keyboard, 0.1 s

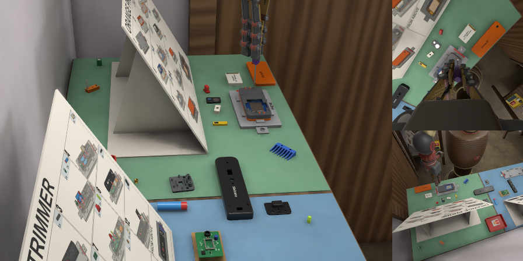R 138 493 1125, 1 100 0, 67 0 74, 14. Base. Camera 1418, 1 53 85, 100 -2 0

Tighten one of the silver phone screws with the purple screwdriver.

> s1 q13 x9
